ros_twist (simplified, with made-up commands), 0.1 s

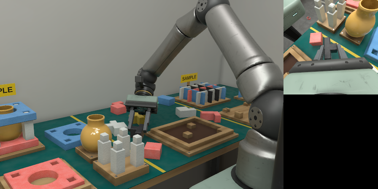R 478 50 62, -49 58 -65, 77 64 0, 42. Base. Camera -258 638 440, 75 -61 -27, -63 -78 2

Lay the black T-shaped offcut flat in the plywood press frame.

twist: {linear: {x: -0.024, y: -0.157, z: 0.085}, angular: {x: 0.01, y: -0.02, z: 1.37}}
gripper: {position: 0.041}
cmd_vel: {linear: {x: 0.000, y: 0.000}, angular: {z: 0.00}}
